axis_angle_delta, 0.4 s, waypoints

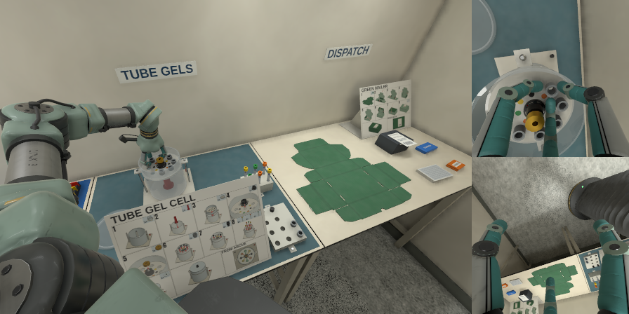R 308 -460 1345, 0 0 -100, 0 100 0, 142, tips 0 -82 147, 71 41 147, -71 41 147. L 423 670 1019, 0 30 -96, 26 92 29, 27, tips 0 21 147, 19 -11 147, -18 -10 146. Base. Head 33 40. Camera 96 46 1549, 64 41 -65, 54 -84 0

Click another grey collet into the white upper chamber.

right rotation: 1.00 -0.01 0.02 0.1
left position: 0.0 0.0 0.2; gripper: 2.9; thumb: 0.0 0.2 0.0; index: 0.0 0.0 0.0; middle: 0.0 0.0 0.0
base: 0.0 0.0 0.0
